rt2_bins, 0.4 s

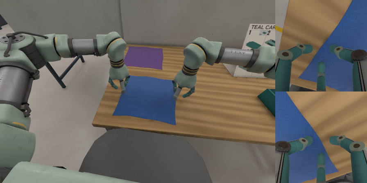R 491 -144 841, 0 0 -100, -87 -49 0, 42, tips 0 -29 147, 25 14 147, -25 15 147. L 495 161 841, 0 0 -100, 86 -51 0, 42, tips 0 29 147, 25 -14 147, -25 -14 147. Base. Head 9 49. Camera 104 12 1278, 65 10 -75, 15 -99 0

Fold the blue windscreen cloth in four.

0 128 128 128 128 128 128 180 128 128 128 128 128 128 128 128 128 128 128 128 128 128 128 179 128 128 128 128 128 128 128 128 128 128 128 128 128 128
